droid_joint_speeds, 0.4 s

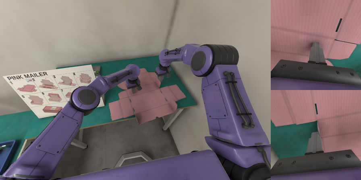R joints 120 6 1 65 12 -64 6, 624 -290 867, 0 0 -100, -17 99 0, 0. L joints 91 -16 54 34 -34 -85 80, 586 -68 815, 0 0 -100, -18 98 0, 0. Torso joints 712. Base. Head -9 52. Camera 123 -11 1422, 61 -10 -78, -16 -99 0

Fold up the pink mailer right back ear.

[-0.08, -0.15, 0.04, 0.07, -0.01, 0.17, 0.08, 1.00, 0.00, 0.00, 0.00, 0.01, 0.00, 0.00, 0.00, 1.00, 0.000, 0.000, 0.000, 0.000, 0.00, 0.00]
